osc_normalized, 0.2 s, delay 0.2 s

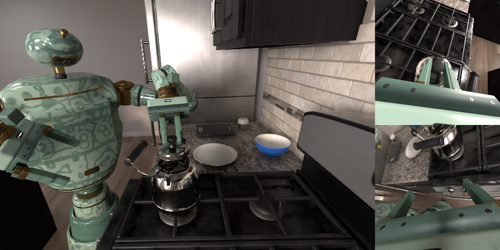R 433 -97 1136, 17 73 -66, 82 -47 -31, 110. L 583 108 1162, 64 -46 -62, -59 -80 -1, 25. Camera 919 -151 1362, -68 64 -36, 70 72 -5

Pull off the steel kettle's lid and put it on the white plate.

[0.000, 0.000, 0.000, 0.000, 0.000, 0.000, -1.00, 0.000, 0.000, 0.000, 0.000, 0.000, 0.000, 1.00]
